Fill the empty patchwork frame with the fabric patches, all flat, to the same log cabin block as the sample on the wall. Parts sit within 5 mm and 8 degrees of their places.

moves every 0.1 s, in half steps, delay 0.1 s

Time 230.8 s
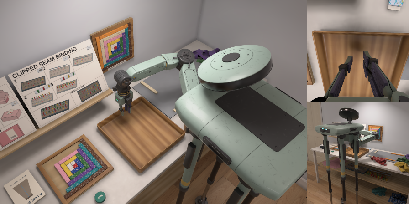C548 R468776481499600500572501570029e550719521

R554500597500500498500
R553500599e574522499
R551500598
R549500600
R548500602
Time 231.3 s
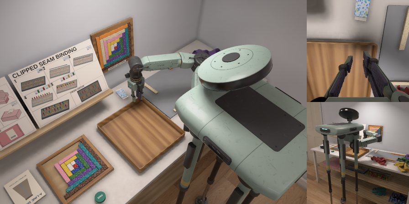C548 R483776507500600499572501570029e572724521

R546502603502498498500
R545506601
R541520600
R536538595
R530550582
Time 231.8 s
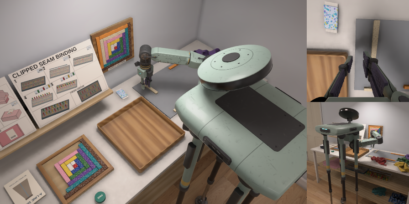C548 R495778535500600500571500570029e583728519

R522550562
R512538539
R504522519
R500508508
R500502502
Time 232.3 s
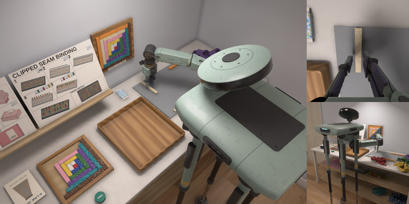C548 R500788549500600500571500570029e585733520

R500500500
hold
hold
R500518500500498500500
R500534500
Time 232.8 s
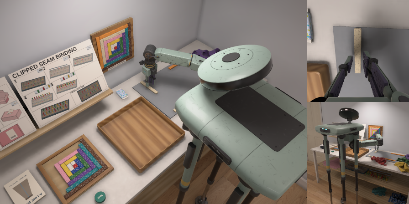C548 R501789550500600500571500570029e586733520

R500536500
R500524498
R500512500
hold
hold
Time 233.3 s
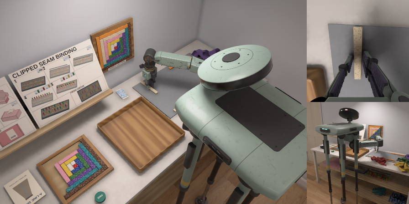C548 R501796550500600500570500571029e586737520

R500500500500500500482
hold
hold
hold
hold
hold
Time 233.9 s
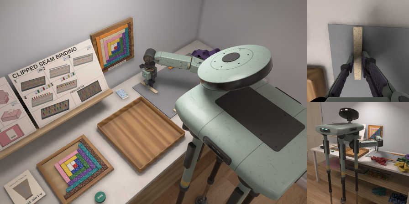C548 R501796550500600500570500571021e586737520

hold
hold
hold
hold
R500478500
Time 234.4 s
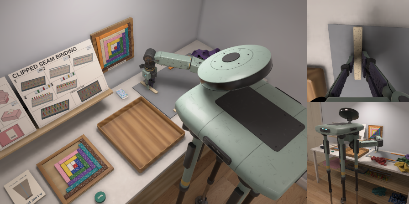C548 R501796550500600500570500571020e586737520

R499456496e500484498
R493444482500494500500e496480499
R487444465498486500500
R477438444500480500500
R468436426500476500500
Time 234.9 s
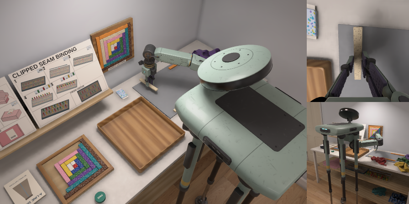C548 R499785546500600500567500574020e585732520

R463450413498474500500
R458472406498472500500
R453490402498472500500
R451496402498474500500
R449500402498474500500
